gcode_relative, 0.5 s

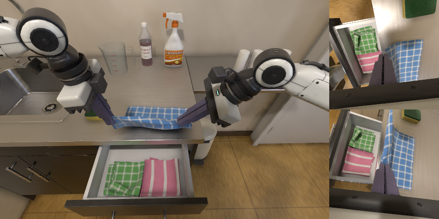R 450 -54 1012, 16 58 -80, 98 0 20, 2. L 444 163 1024, 10 -14 -99, 99 0 10, 2. Base. Head 0 46. Camera 150 0 1370, 70 0 -72, 0 -100 0

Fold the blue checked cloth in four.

T1 G91 G1 X10.9 Y-3.1 Z0.3 A-0.4 B0.4 C-0.9 S3.1
T2 G91 G1 X17.8 Y-2.3 Z1.3 A0.8 B0.6 C-1.0 S0.0
